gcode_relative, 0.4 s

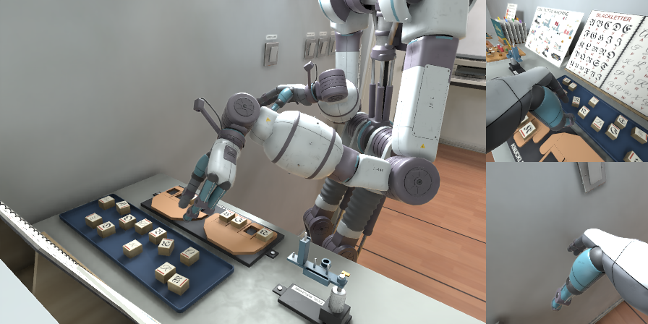R 335 -85 145, 82 -3 -58, -4 -100 0, 119, tips 21 -14 152, 30 130 154, 6 130 155. L 630 377 71, 61 7 -79, 11 -99 0, 17, tips 22 -32 153, 23 -85 155, 9 -54 93. Base. Camera 684 1030 474, -23 -88 -41, -97 23 4

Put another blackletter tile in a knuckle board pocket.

T2 G91 G1 X9.8 Y54.9 Z0.1 A-0.3 B3.9 C-16.1 S17.3
